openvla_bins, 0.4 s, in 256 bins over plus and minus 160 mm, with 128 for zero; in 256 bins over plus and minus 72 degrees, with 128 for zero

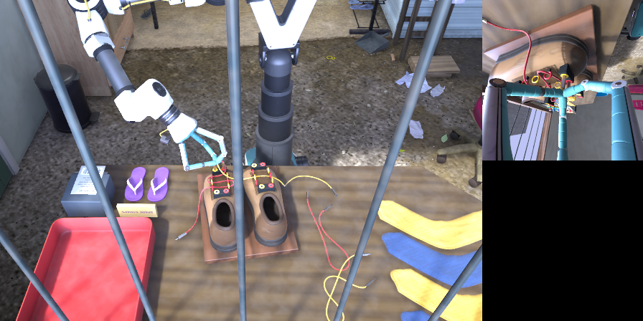R -55 22 1260, 66 68 32, 58 -73 36, 0, tips 0 -4 166, 5 3 166, -4 3 168. Base. Camera 1835, -2 -69 -72

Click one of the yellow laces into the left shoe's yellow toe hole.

128 128 128 128 128 128 37 128 128 128 128 128 128 128 128 128 128 128 128
